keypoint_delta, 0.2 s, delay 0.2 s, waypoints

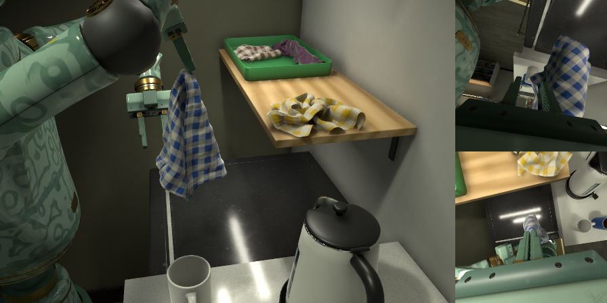R -81 221 767, 33 94 8, 20 1 -98, 2. L -177 417 805, 15 71 -69, 98 0 21, 39. Base. Camera 679, -1 48 87, 100 1 0

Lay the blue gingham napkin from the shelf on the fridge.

R500499499500500505502500497 L509516468500501499500501500 B500500500
